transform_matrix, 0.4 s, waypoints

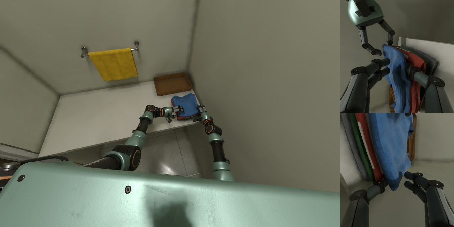R 615 -164 99, 88 22 -42, 41 11 91, 31, tips 0 -25 145, 12 23 146, -12 23 146. L 582 -34 98, 33 -85 -41, -14 38 -91, 31, tips 0 25 145, 12 -23 146, -12 -23 146. Base. Head 5 57. Camera 123 6 790, 54 5 -84, 9 -100 0
right matrix: -0.243 0.410 0.879 0.615 0.970 0.109 0.217 -0.164 -0.007 0.905 -0.424 0.099; gripper: 0.031; thumb: 0.000 -0.025 0.145; index: 0.012 0.023 0.146; middle: -0.012 0.023 0.146
left matrix: -0.934 -0.145 0.327 0.582 -0.358 0.382 -0.852 -0.034 -0.001 -0.913 -0.409 0.098; gripper: 0.031; thumb: 0.000 0.025 0.145; index: 0.012 -0.023 0.146; middle: -0.012 -0.023 0.146
base: 0.000 0.000 0.000
head: 0.087 0.995

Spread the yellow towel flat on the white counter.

right matrix: -0.243 0.410 0.879 0.615 0.970 0.109 0.217 -0.164 -0.007 0.906 -0.424 0.101; gripper: 0.028; thumb: 0.000 -0.024 0.145
left matrix: -0.934 -0.145 0.327 0.582 -0.358 0.382 -0.852 -0.033 -0.001 -0.913 -0.408 0.101; gripper: 0.028; thumb: 0.000 0.023 0.145; index: 0.012 -0.022 0.146
